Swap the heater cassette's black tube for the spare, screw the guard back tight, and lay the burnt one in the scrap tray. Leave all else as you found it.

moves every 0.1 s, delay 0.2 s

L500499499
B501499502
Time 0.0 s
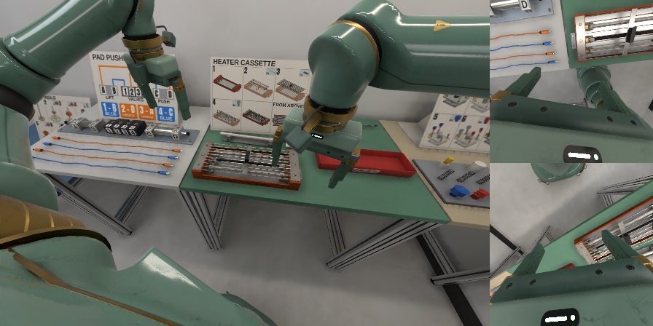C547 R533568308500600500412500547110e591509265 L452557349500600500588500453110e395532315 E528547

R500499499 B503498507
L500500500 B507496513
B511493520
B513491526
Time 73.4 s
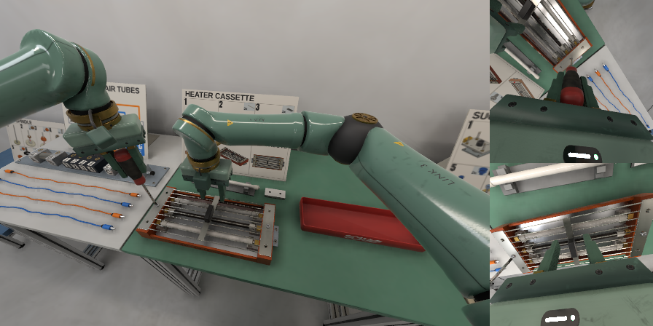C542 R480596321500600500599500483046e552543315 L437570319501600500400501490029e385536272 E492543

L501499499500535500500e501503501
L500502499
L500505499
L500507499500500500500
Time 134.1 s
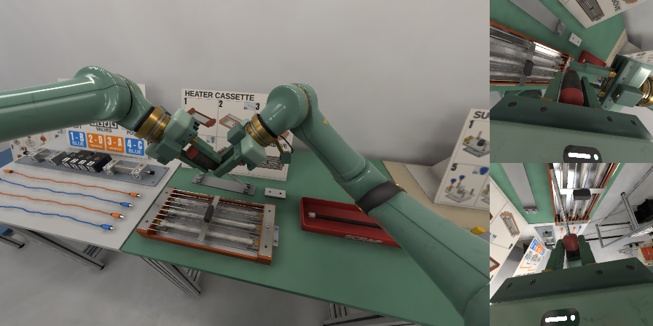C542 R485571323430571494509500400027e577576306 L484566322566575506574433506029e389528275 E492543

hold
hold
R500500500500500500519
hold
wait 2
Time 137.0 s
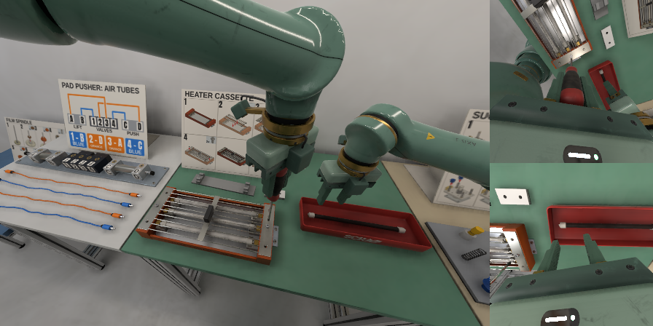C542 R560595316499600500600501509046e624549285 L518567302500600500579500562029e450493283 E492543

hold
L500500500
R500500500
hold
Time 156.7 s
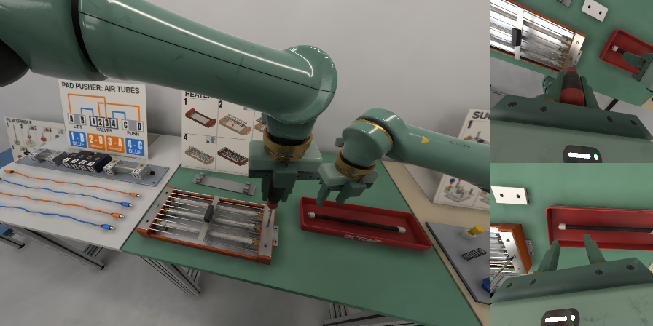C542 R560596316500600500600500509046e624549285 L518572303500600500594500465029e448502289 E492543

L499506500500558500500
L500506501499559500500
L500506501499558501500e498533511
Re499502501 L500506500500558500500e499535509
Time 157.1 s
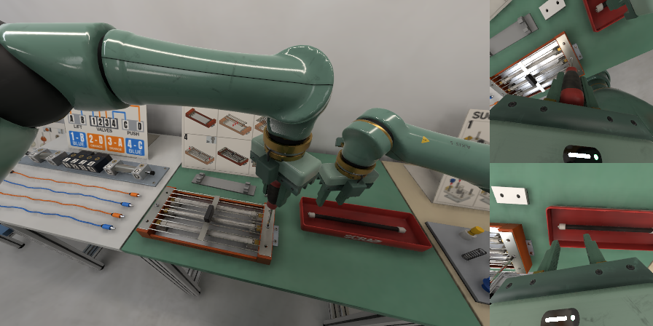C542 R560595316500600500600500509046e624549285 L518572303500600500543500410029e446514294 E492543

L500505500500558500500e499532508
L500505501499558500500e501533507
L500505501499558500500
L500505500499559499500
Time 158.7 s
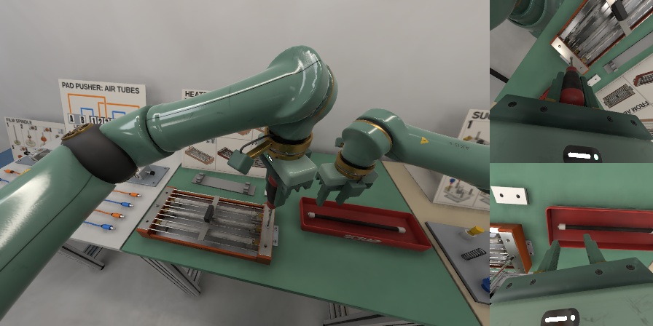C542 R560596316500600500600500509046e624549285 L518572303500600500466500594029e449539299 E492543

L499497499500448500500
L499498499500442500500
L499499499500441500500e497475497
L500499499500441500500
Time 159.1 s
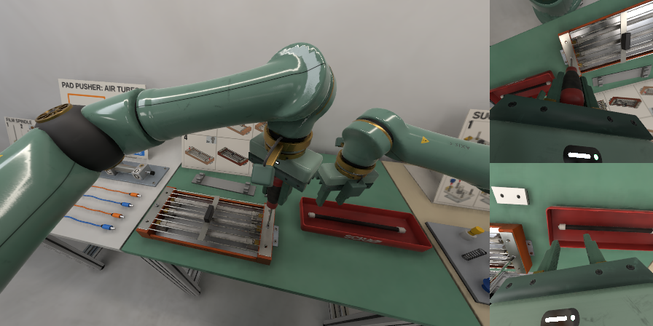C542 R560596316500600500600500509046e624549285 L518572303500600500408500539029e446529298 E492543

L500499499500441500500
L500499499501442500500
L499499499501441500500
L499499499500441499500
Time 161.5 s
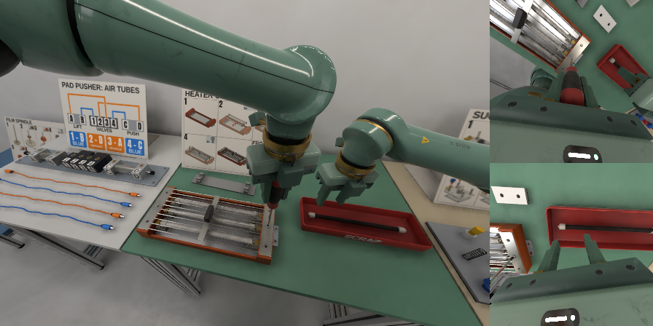C542 R560595316500600500600500509046e624549285 L518572303500600500597500524029e449498286 E492543

L499506501499558501500
L499506501499559500500
L499506500500559500500
L500506500500559500500
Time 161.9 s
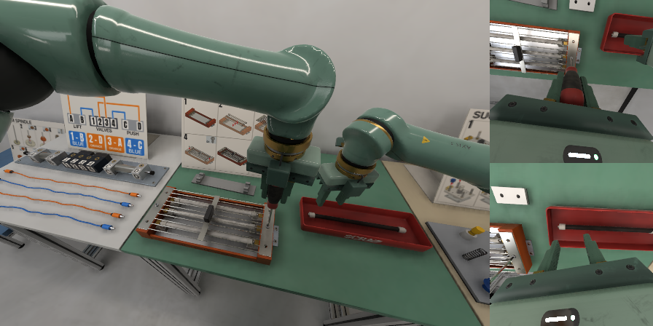C542 R560595316500600500600500509046e624549285 L518572303500600500586500449029e446508292 E492543

L500506500500558500500
L500506500500558500500
L500506500499558500500
L501506500499559500500e501533507
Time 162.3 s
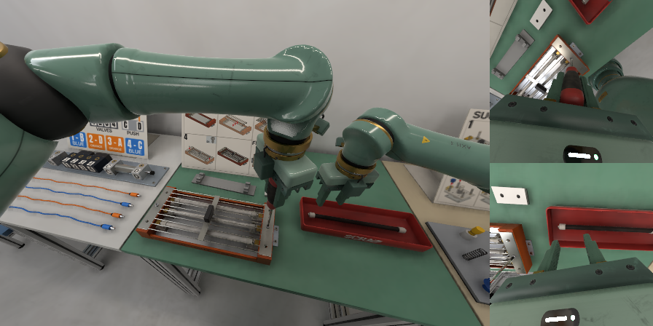C542 R560595316500600500600500509046e624549285 L518572303500600501517501401029e445519296 E492543

L501506500499559500500e503535506
L501506500499559500500e504535505
L500506500499558499500
L500506500499558499500
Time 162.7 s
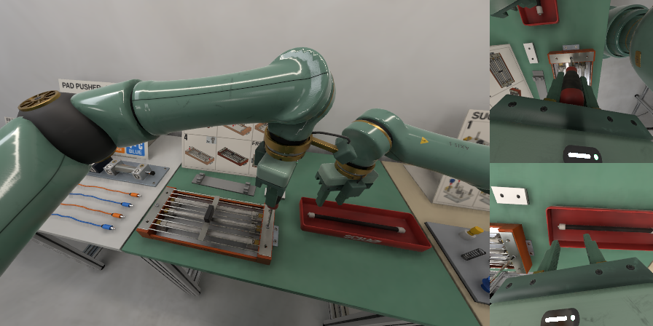C542 R560596316500600500600500509046e624549285 L518572303499600501435500424029e447531298 E492543

L500506499499559499500
L501506499499559500500e502515500
L501506499499559500500e500507500
L500506499499558500500e500506500
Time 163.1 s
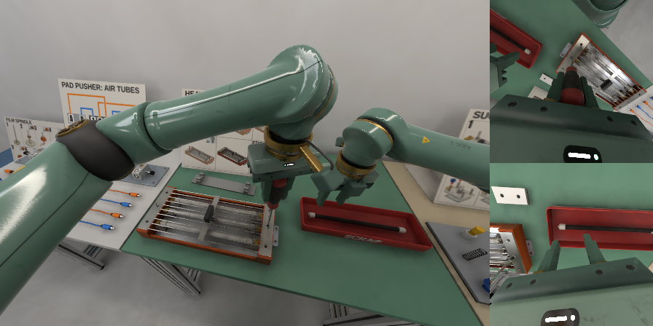C542 R560595316500600500600500509046e624549285 L518572303500600501401500512029e449538299 E492543

L500506499499558500500e499506500
L500506499499559500500e500506500
L500506499499559501500e500505500
L500505500499553501500e500503500
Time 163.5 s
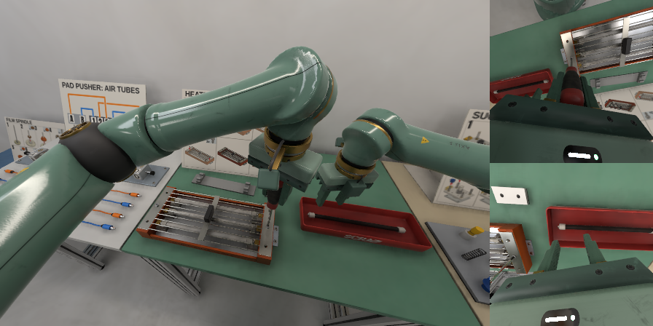C542 R560596316500600500600500509046e624549285 L518572303500600501435499576029e449539299 E492543

L499502500499522501500e499496500
L499498500499487500500
L499497499500461500500
L499497499500447501500
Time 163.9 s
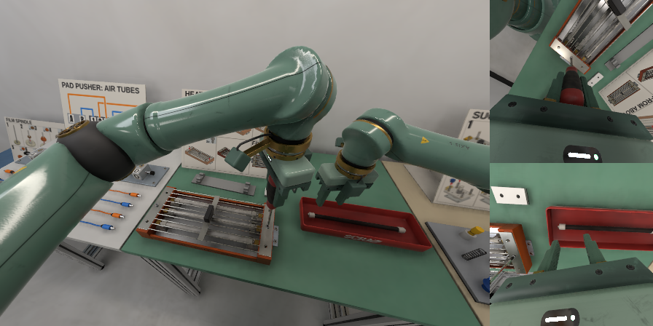C542 R560596316500600500600500509046e624549285 L518572303501600500456500590029e448537298 E492543

L499498499500443501500
L500499499500441500500e498479497
L500499499501441500500
L500499499501441500500
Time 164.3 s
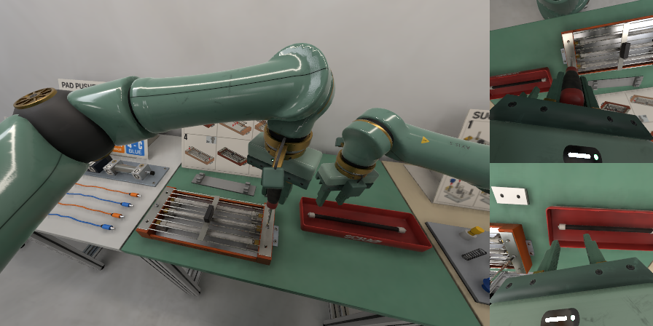C542 R560595316500600500600500509046e624549285 L518572303500600500406500535029e446525297 E492543

L499499498500442500500
L499499499500441499500
L499500499500441499500
L500499499500441500500
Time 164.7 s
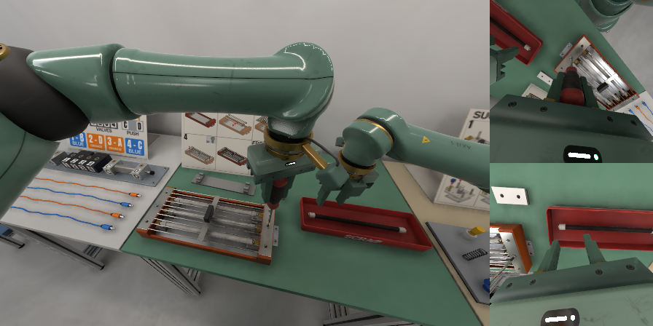C542 R560595316500600500600500509046e624549285 L518572303500600500414500449029e446513294 E492543

L500499499500441500500
L500499499500441500500
L500499499500441500500
L500499499500442500500e508480487
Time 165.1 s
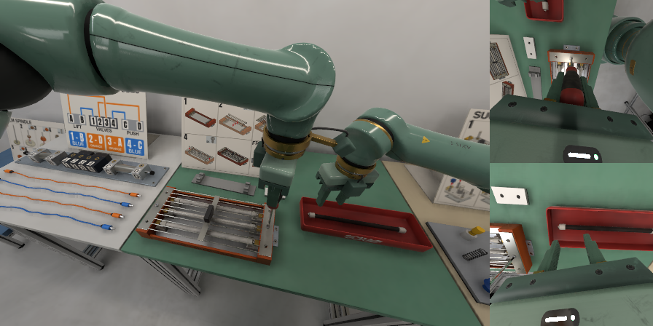C542 R560595316500600500600500509046e624549285 L518572302500600500487500401029e448502289 E492543

L500499499500442500500e504489493
L500499500500442500500e501494496
L499500500500440500500e500499499
L500500499500440500500e499502501
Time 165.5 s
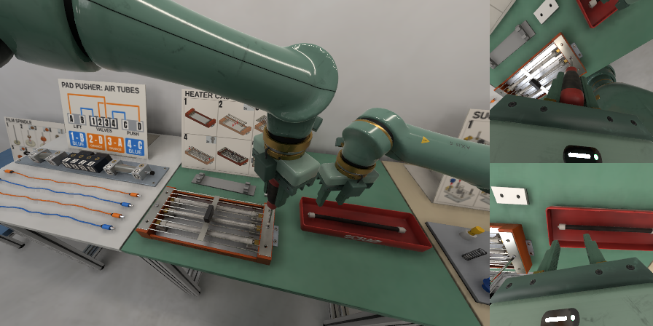C542 R560596316500600500600500509046e624549285 L518572303500600500577500436029e450496285 E492543

L500499499500441500500e499501501
L500499499501446499500e499499500
L500500499501466499500
L500501500500488500500
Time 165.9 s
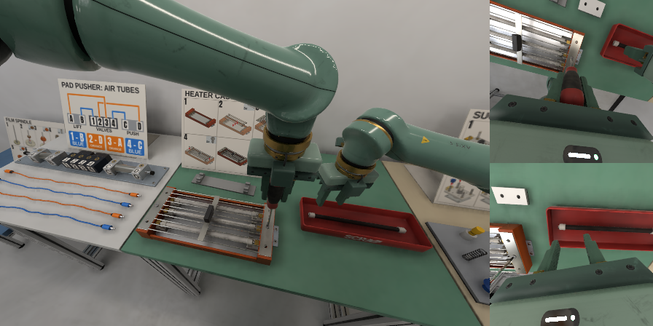C542 R560596316500600500600500509046e624549285 L518572302500600500600500507029e450496285 E492543

L500504500
L499507499
L499507499
hold
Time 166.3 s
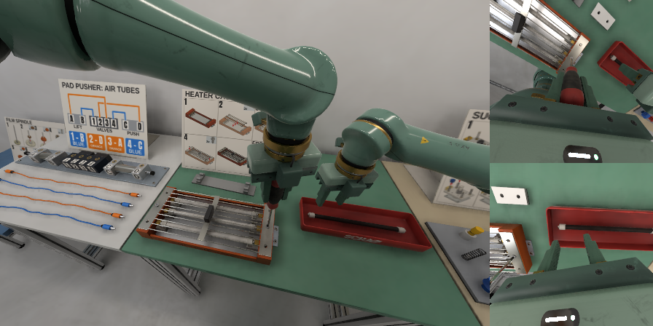C542 R560596317500600500600500509046e624549286 L518573303500600501598500518029e451496285 E492543

hold
L499508500500522501500
L499508500500543501500
L499508501499551501500
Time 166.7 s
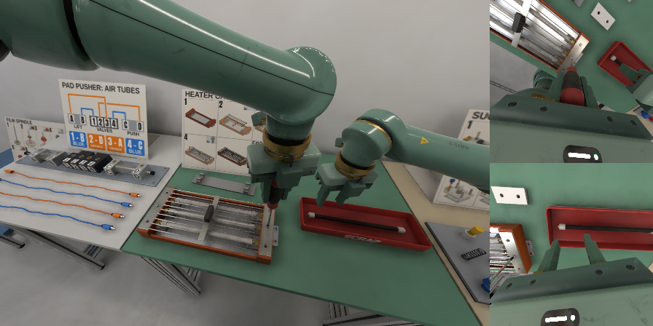C542 R560596317500600500600500509046e624549286 L518573303500600501600500496029e450497286 E492543

L499507501499552500500
L499507500499552500500
L500507500500552500500
L500507500500552500500
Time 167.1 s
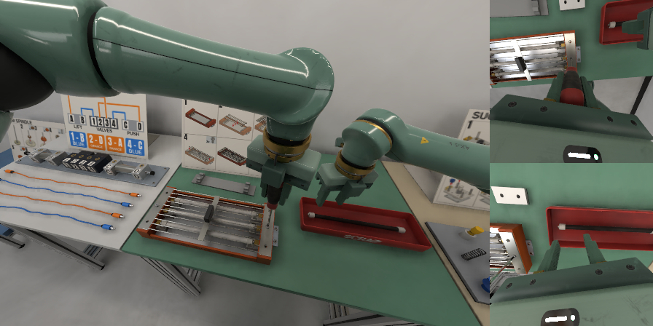C542 R560596316500600500600500509046e624549285 L518573303500600500569500428029e447507292 E492543

L500507501499551500500
L500507501499551500500
L500507500500552500500e499531509
L500507500500553500500e499532508
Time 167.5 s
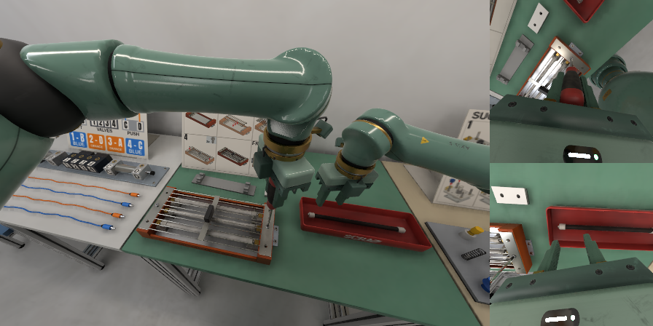C542 R560596316500600500600500509046e624549285 L518573303499600500501500400029e446517295 E492543

L500507500499552500500e502532507
L500507500499552500500
L500507500499551500500
L500507500499541500500
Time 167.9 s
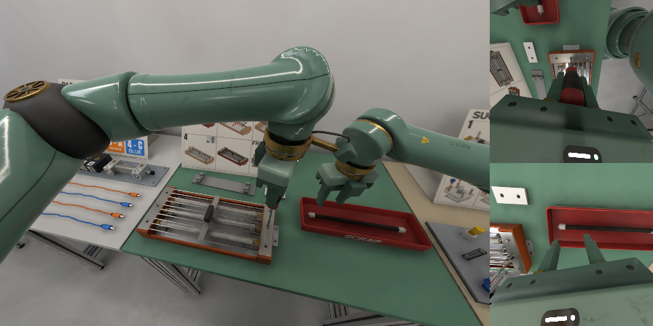C542 R560595316500600500600500509046e624549285 L518572303499600501433500426029e446527298 E492543

L500507500499527500500
L500507500500522500500
L500500500500498500500
hold
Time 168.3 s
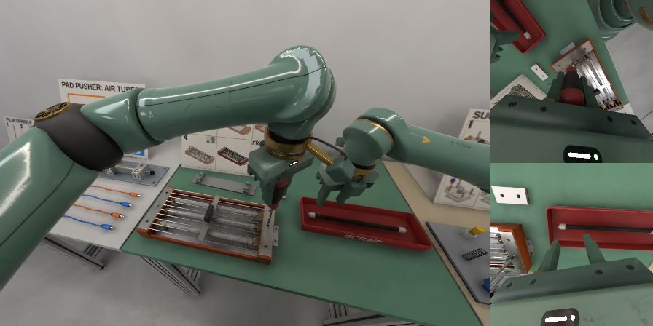C542 R560595316500600500600500509046e624549285 L518572303500600500412500453029e447532298 E492543

hold
hold
hold
L500495500
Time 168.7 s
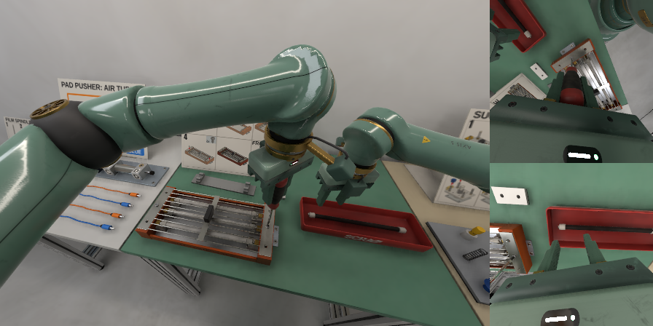C542 R560595316500600500600500509046e624549285 L518572303500600500416500445029e447531298 E492543

L498489500500498500500
L491486501500489500500
R499499499 L481485503500477500500
R493499500 L469483505500464500500e470477495
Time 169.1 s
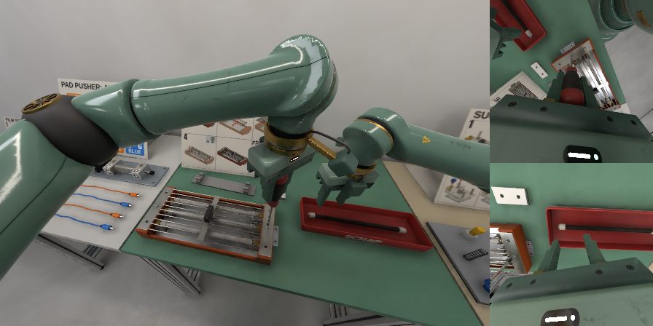C542 R560595316500600500600500509046e624549285 L517569303499600500420500440029e445527298 E492543

R484498501500501500500 L461482507500454500500
R472498501500503500500 L457484508500449500500
R461497502500504500500 L455486508500447500500
R455496502500504500500 L455490508500446500500
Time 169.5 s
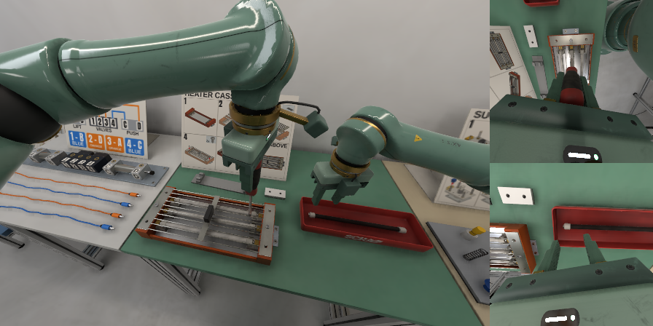C542 R553594317499600500600501507046e620550290 L501562306500600500473500404029e430515293 E492543

R452496502500505500500 L455494509500446500500
R451497502500505500500 L455496508500446500500
R451497502500504500500 L455497508500446500500
R452498502501504501500 L456499508500447500500e470489477
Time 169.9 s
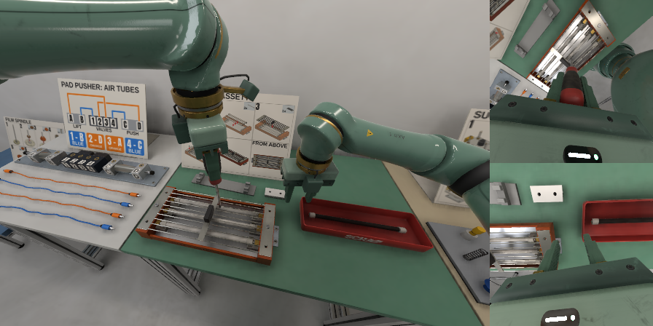C542 R532593318500600500600500500046e602552304 L481559310500600500553500415029e413504283 E492543

R451499503501505501500 L455500508500446500500
R452500503500505501500 L455502508500447500500
R451501502500504500500e454496512 L455503508500446500500
R452502502500504500500e454496508 L456506508500447500500
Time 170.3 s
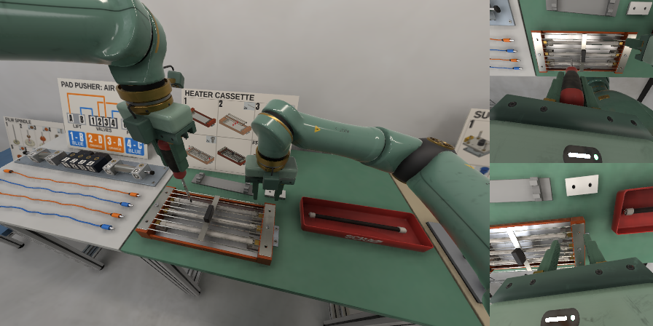C542 R511593319500600500600500492046e581553313 L462559314500600500598500480029e401500273 E492543

R452502502501504501500e454499505 L457509508500448500500
R454503502501504501500 L461511507500452500500
R457503503500504501500 L466512506500458501500e485507490
R468502502500503501500 L478512504500473501500e488510496
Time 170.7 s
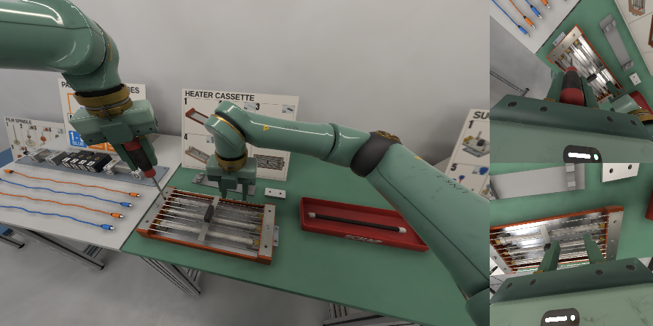C542 R488594320501600500599499485046e561552315 L441564318501600500579499562029e394498264 E492543

R481501501501502501500 L490512501500488500500
R492500501 L498506500
hold
hold
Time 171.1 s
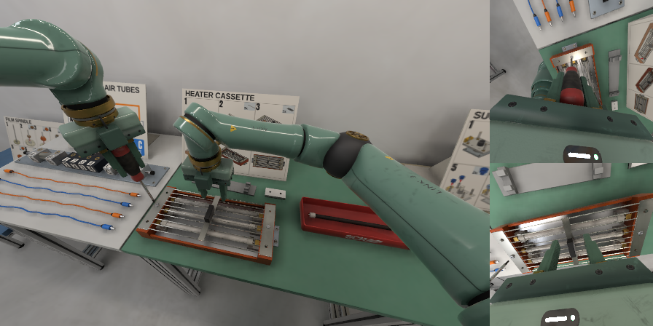C542 R480595321500600500599500483046e551552314 L437568319500600500566500575029e390502263 E492543

hold
L502503499
L503505499500500501500
R500500499 L502505499
L500503500
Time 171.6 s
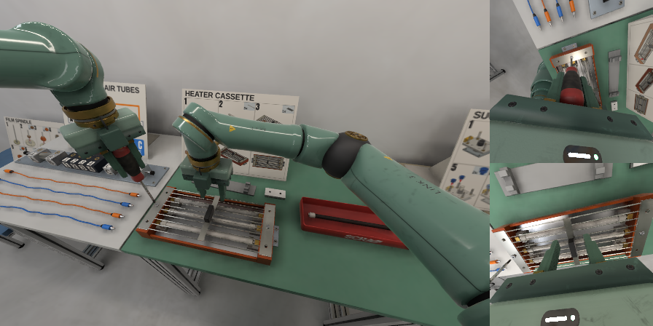C542 R480595321500600501599500483046e551552314 L437569319500600500567500575029e391502264 E492543

L499502499
L498502499
L499503499
L500504499
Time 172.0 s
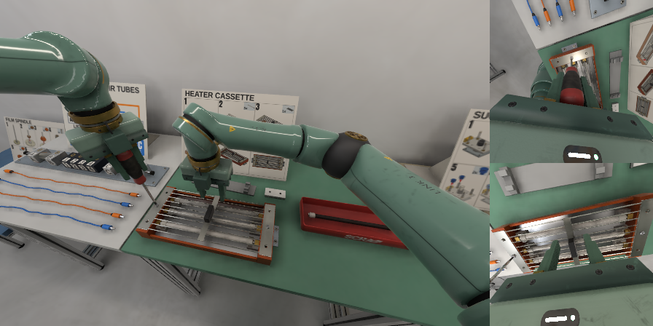C542 R480595321500600501599500483046e551552314 L437571319500600500567500575029e390503264 E492543

hold
hold
hold
L500504499500524500500
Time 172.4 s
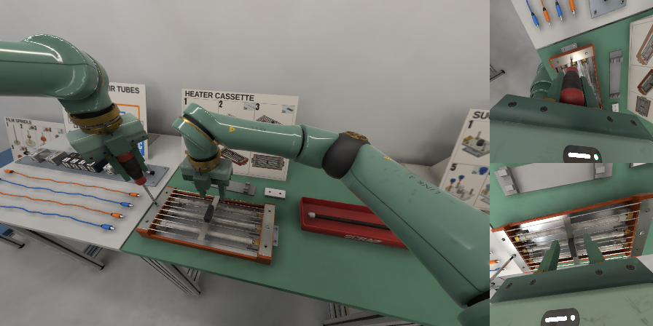C542 R480595321500600501599500483046e551552314 L437571319500600501566500575029e390503265 E492543

L500505499500549500500
L500505499499559500500
L500505500499560500500
L500505499499560500500
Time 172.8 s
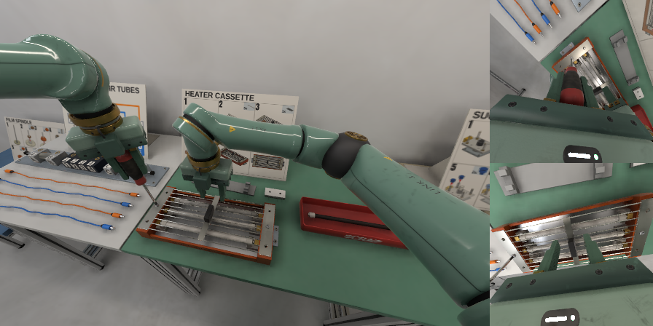C542 R480595321500600501599500483046e551552314 L437571319500600501596500526029e388508266 E492543

L500505499499559500500
L500505499499560499500
L500505499499560499500
L500505499499560500500
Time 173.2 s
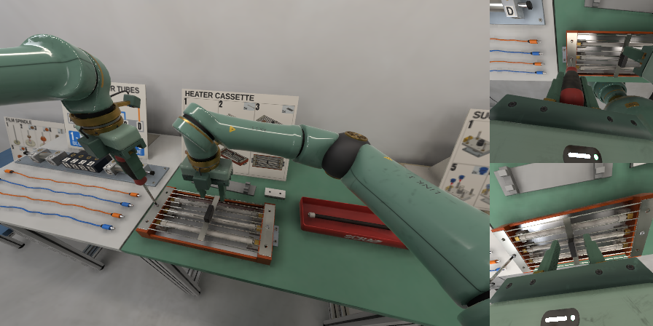C542 R480595321500600501599500483046e551552314 L437571319499600501574501433029e385516268 E492543

L500505499499560500500
L500505499499559500500
L500504499499560500500
L500504499498559500500
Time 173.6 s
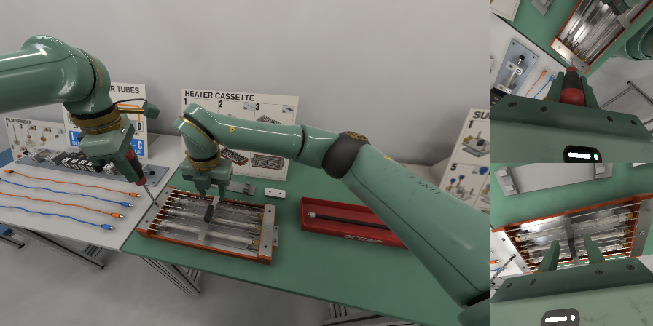C542 R480595321500600501599500483046e551552314 L437571319499600501504501400029e384524269 E492543

L500505499498560500500
L500505498499560500500
L500505498499560500500
L500505498498560500500
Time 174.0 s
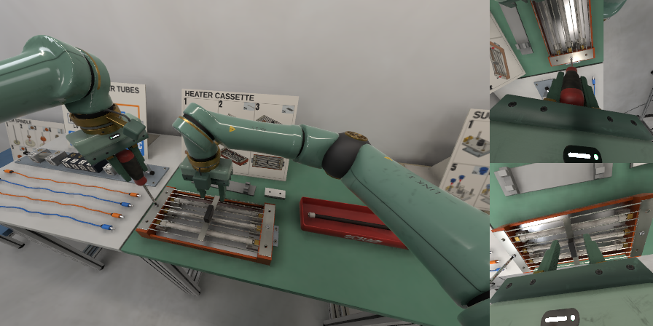C542 R480595321500600501599501483046e551552314 L437571319499600502425501434029e384531271 E492543

L500505499498559500500
L499505499498560500500
L500505499498560500500e502513503
Re501496501 L500505499499559500500e501507501
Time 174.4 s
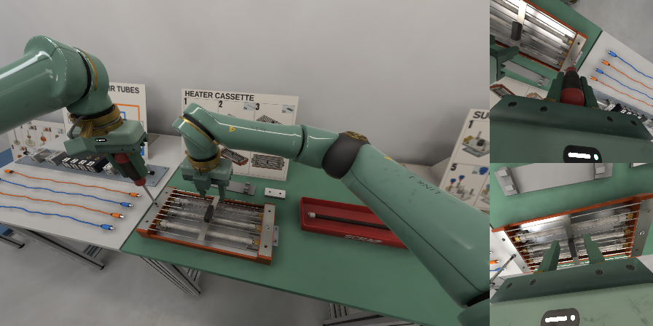C542 R480595321500600501599500483046e551552314 L437571319500600501404500528029e385538273 E492543

L500505499499557500500e500504500
L500505499498536500500
L500505499498512500500
hold
